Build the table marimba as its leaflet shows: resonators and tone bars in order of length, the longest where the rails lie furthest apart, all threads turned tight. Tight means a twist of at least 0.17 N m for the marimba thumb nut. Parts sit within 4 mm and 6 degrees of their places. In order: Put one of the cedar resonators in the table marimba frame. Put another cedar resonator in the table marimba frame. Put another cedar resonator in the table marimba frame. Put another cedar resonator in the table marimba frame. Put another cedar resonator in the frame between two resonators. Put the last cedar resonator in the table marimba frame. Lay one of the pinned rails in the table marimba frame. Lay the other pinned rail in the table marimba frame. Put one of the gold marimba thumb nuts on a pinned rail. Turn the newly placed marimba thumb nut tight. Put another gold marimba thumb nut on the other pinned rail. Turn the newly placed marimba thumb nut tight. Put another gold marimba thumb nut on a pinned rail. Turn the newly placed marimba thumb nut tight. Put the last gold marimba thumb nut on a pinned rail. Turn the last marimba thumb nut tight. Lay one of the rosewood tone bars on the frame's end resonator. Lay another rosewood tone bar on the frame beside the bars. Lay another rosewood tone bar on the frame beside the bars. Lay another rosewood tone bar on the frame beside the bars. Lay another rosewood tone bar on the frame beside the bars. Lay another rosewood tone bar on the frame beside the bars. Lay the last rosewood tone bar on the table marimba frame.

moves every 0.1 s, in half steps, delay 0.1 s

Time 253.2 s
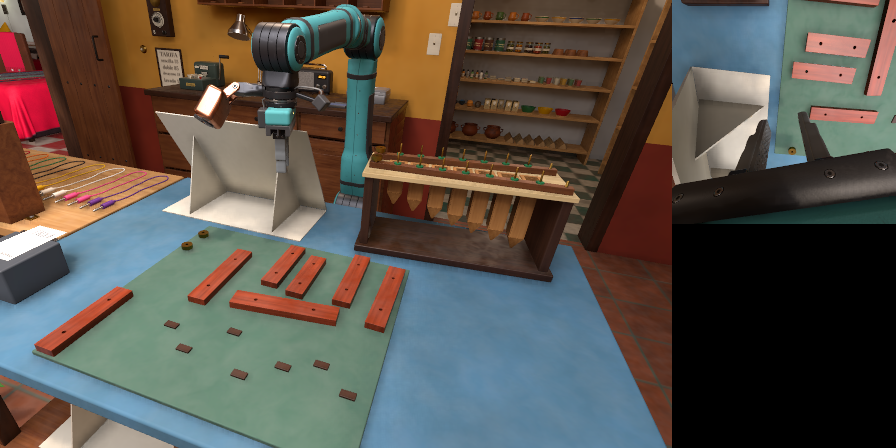C527 R476565439500600501505501400034

R395548482499450502500
R395554482499450502500
R395558482499450502500
R394564484500452500500
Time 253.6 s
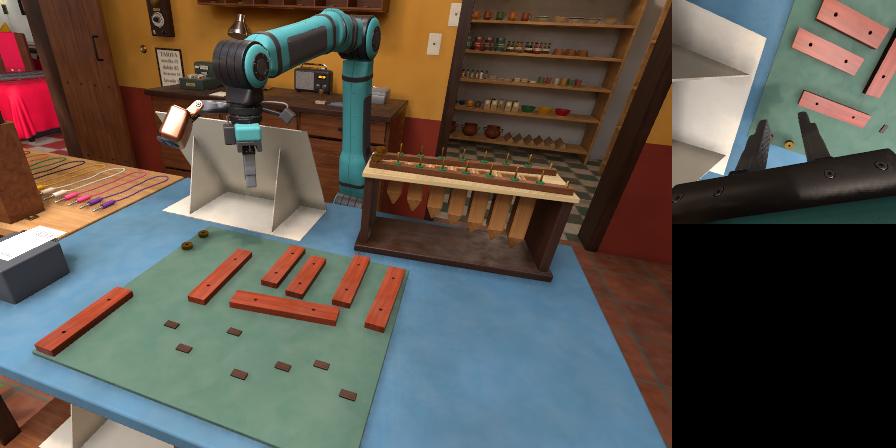C527 R458573436500600500533500406034

R394570484500452500500
R396578485499452502500
R396586485499452502500
R401592485499452502500
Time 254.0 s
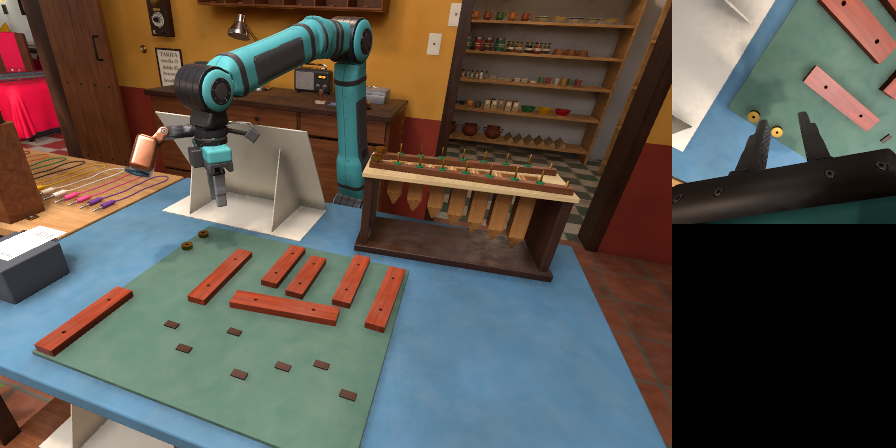C527 R441585433501600500558500418034

R413596487499458502500
R433592491499468502500
R457576494499480502500
R479546498
